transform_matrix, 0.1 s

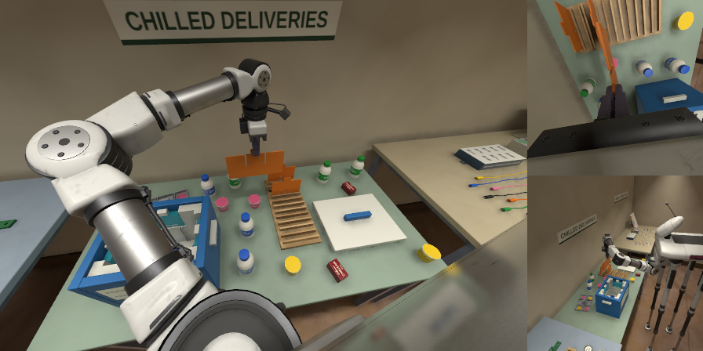R 690 -191 314, 0 1 -100, -98 22 0, 3. Base. Camera 246 -32 659, 66 -28 -70, -39 -92 0
matrix: -0.217 -0.976 0.005 0.690 -0.976 0.217 0.015 -0.191 -0.016 -0.001 -1.000 0.314; gripper: 0.003
base: 0.000 0.000 0.000

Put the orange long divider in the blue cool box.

matrix: -0.220 -0.976 -0.002 0.672 -0.975 0.220 0.019 -0.132 -0.018 0.006 -1.000 0.334; gripper: 0.000
